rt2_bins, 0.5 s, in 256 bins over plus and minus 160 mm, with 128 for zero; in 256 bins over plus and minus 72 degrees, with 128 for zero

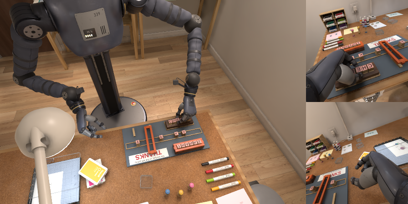R 440 -149 124, 54 61 -58, 75 -66 0, 15, tips 15 26 124, 15 67 125, 6 43 74, -10 40 66, -21 39 60. L 521 226 50, -4 -46 -89, -97 25 -8, 4, tips 15 -34 124, 16 -61 125, 7 -45 63, -10 -42 56, -22 -41 51. Base. Camera 864 -123 811, -53 30 -79, 49 87 0

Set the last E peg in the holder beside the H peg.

0 128 128 128 128 128 128 217 128 128 128 128 128 128 128 128 128 128 128 128 128 128 128 129 128 124 125 133 128 255 128 128 128 128 128 128 128 128 128 128 128 128 128 128 128 128 128 128
